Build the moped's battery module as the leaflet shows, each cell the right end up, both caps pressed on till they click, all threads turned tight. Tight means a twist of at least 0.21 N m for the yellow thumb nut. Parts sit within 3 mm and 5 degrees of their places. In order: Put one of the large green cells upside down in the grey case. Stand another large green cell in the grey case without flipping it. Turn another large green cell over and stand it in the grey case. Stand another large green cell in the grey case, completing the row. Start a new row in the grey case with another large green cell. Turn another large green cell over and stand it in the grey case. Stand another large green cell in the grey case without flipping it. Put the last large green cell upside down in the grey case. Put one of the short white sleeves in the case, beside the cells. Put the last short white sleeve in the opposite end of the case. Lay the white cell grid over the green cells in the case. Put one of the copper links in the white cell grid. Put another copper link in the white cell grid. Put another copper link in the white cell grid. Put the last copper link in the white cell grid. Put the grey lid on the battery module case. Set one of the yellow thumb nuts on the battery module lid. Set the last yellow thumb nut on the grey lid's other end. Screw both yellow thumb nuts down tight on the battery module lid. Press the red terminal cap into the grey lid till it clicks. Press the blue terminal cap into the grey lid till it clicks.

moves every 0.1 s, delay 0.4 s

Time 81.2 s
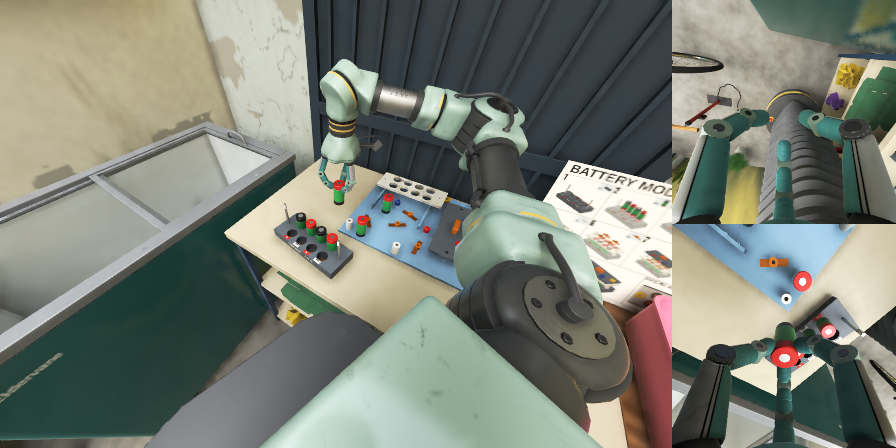C546 R498596378498600502459501409025t500481645i518511645m482511645e568548355 L378584255500600500486500599039t500528646i524486647m476487646e370522185 E463547

R447503485500483501500
R466513490500489501500
R484515495
R495510497
hold
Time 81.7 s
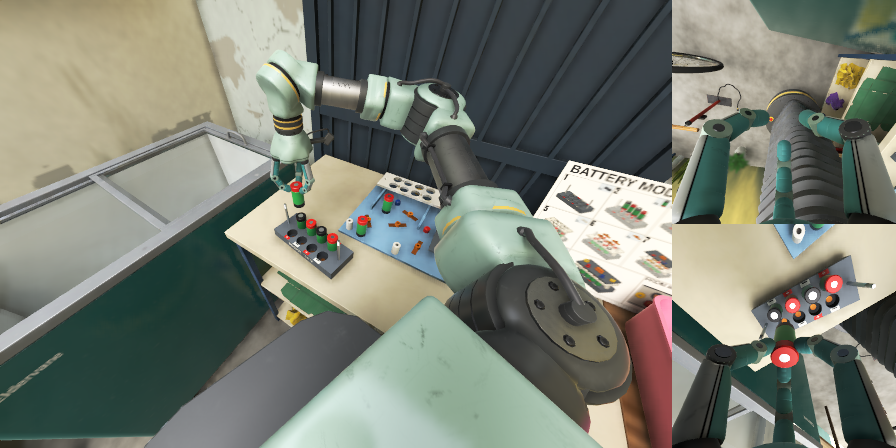C546 R470592370497600501487501401025t500481645i518511645m482510645e543544360 L378584255500600500486500599039t500528646i524486647m476487646e370522185 E463547

hold
hold
hold
hold
hold
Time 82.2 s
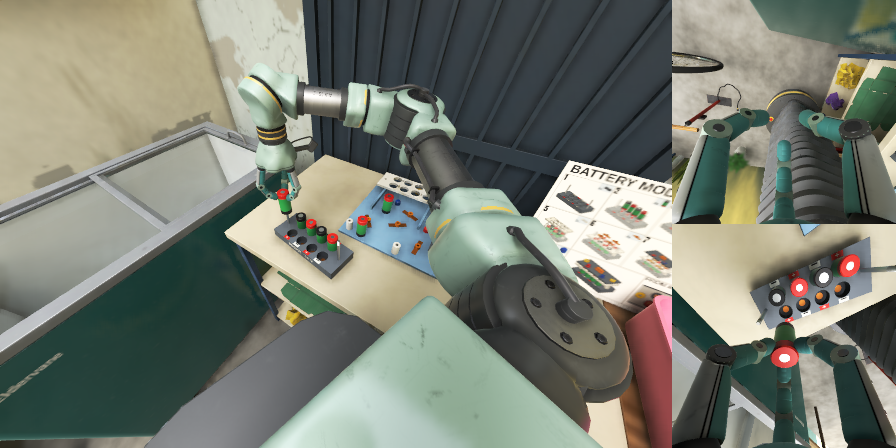C546 R463597368497600501494501400025t500481645i518511645m482510645e535546360 L379584255500600500486500599039t500528646i524486647m476487646e370522185 E463547

R503499500
hold
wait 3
R501507500
R502517500500499499500
R502530500
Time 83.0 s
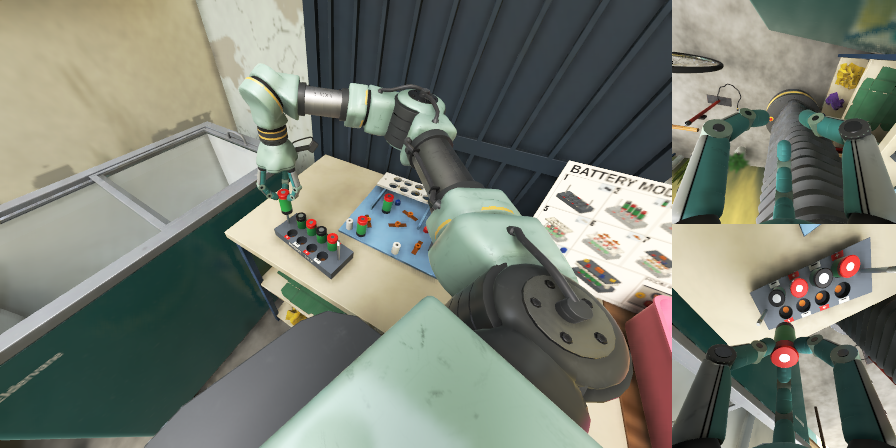C546 R464597368497600501494501400025t500481645i518511645m482510645e536546360 L379584255500600500486500599039t500528646i524486647m476487646e370522185 E463547

R502539500
R501543500
R501542500
R501538499
R502534499
R502530499
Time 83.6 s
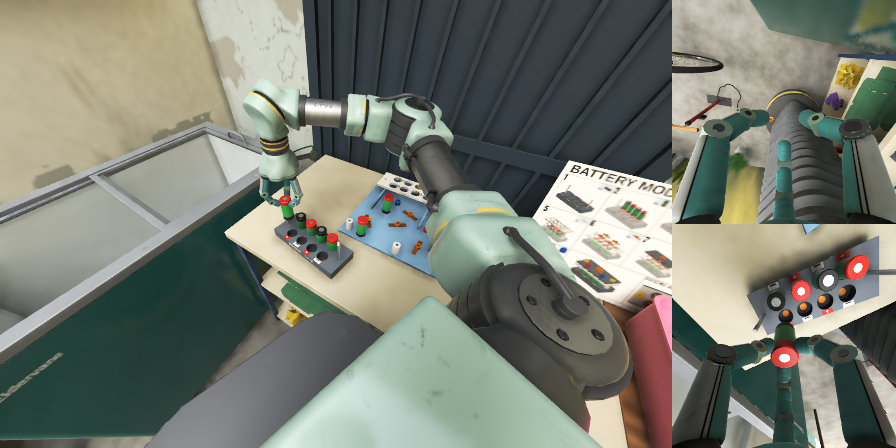C546 R464603369497600501495501400025t500481645i518511645m482510645e536551360 L379584255500600500486500599039t500528646i524486647m476487646e370522185 E463547

R501526499
R501521500
R501517499
R501510499
R501505499
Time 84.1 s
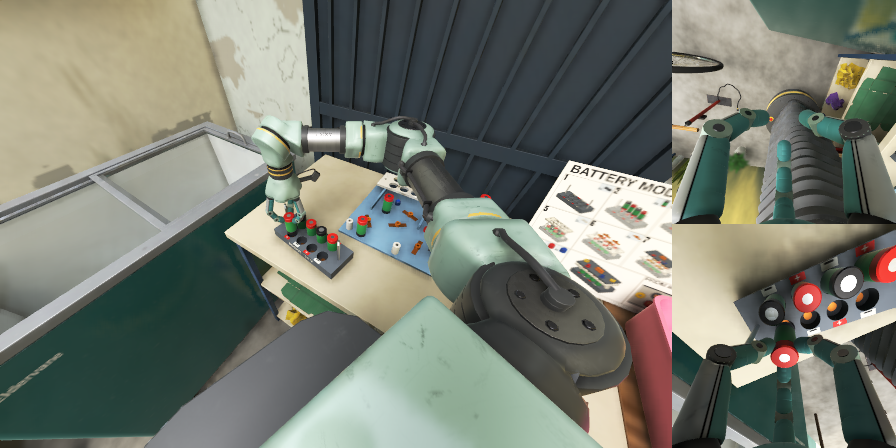C546 R464620368498600501495501400025t500481645i518511645m482510645e536560360 L379584255500600500486500599039t500528646i524486647m476487646e370522185 E463547

hold
hold
Rt500517492i477488486m524488486
Rt500506498i492495497m509496497
Rt500499500i501500500m499500500
